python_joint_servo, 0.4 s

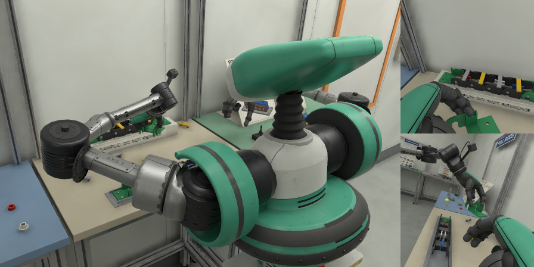R joints 85 66 -76 76 153 -84 -63, 487 -257 1027, -26 54 -80, 28 83 47, 69, tips 15 5 125, 23 89 125, 6 89 126, -10 40 66, -22 39 59. L joints 109 42 -93 115 52 -77 124, 565 51 1052, 32 -45 -83, -82 -57 -1, 45, tips 16 -16 124, 24 -74 125, 7 -79 126, -10 -43 56, -22 -42 51. Torso joints 232. Base. Camera -386 555 1562, 72 -53 -45, -58 -81 4
right.servo_j([1.482, 1.147, -1.318, 1.323, 2.675, -1.465, -1.099])
right.gripper.move(0.069)
right.move_thumb(0.015, 0.005, 0.125)
right.move_index(0.023, 0.089, 0.125)
right.move_middle(0.006, 0.089, 0.126)
right.move_ring(-0.010, 0.040, 0.066)
right.move_little(-0.022, 0.039, 0.059)
left.servo_j([1.903, 0.731, -1.615, 1.998, 0.916, -1.337, 2.165])
left.gripper.move(0.045)
left.move_thumb(0.016, -0.016, 0.124)
left.move_index(0.024, -0.074, 0.125)
left.move_middle(0.007, -0.079, 0.126)
left.move_ring(-0.010, -0.043, 0.056)
left.move_little(-0.022, -0.042, 0.051)
torso.move(0.232)
base.move(0.000, 0.000, 0.000)

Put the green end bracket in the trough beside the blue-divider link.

right.servo_j([1.485, 1.150, -1.317, 1.328, 2.675, -1.464, -1.096])
right.move_thumb(0.015, 0.004, 0.125)
right.move_index(0.023, 0.088, 0.125)
right.move_middle(0.006, 0.088, 0.126)
right.move_little(-0.021, 0.039, 0.059)
left.servo_j([1.882, 0.671, -1.616, 2.093, 0.945, -1.154, 2.012])
left.gripper.move(0.031)
left.move_thumb(0.018, -0.045, 0.117)
left.move_index(0.022, -0.061, 0.122)
left.move_middle(0.006, -0.061, 0.121)
left.move_ring(-0.011, -0.042, 0.057)
left.move_little(-0.021, -0.041, 0.052)
torso.move(0.231)
